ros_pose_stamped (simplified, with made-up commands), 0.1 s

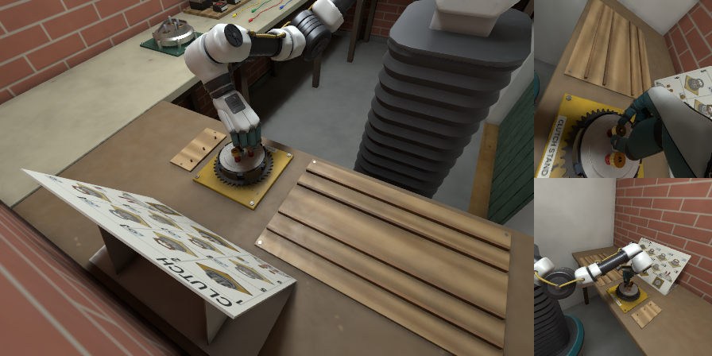R 517 -346 87, -1 0 -100, 34 94 0, 7, tips 16 31 124, 16 61 125, 7 44 74, -10 40 66, -21 39 59. Base. Camera 917 -17 558, -53 -38 -76, -52 85 -6
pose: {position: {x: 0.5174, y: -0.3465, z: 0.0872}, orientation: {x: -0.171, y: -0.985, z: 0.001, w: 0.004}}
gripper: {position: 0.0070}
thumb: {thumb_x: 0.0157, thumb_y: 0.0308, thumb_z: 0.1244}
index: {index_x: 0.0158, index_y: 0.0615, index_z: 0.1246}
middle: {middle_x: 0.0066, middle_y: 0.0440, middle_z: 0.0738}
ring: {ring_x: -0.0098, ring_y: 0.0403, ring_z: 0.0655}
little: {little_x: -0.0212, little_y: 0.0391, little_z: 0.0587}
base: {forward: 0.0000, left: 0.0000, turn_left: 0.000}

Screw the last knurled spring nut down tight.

pose: {position: {x: 0.5178, y: -0.3458, z: 0.0872}, orientation: {x: -0.193, y: -0.981, z: 0.000, w: 0.005}}
gripper: {position: 0.0000}
thumb: {thumb_x: 0.0177, thumb_y: 0.0558, thumb_z: 0.1154}
index: {index_x: 0.0188, index_y: 0.0405, index_z: 0.1166}
middle: {middle_x: 0.0066, middle_y: 0.0439, middle_z: 0.0711}
ring: {ring_x: -0.0098, ring_y: 0.0403, ring_z: 0.0628}
little: {little_x: -0.0202, little_y: 0.0391, little_z: 0.0557}
base: {forward: 0.0001, left: 0.0000, turn_left: 0.000}
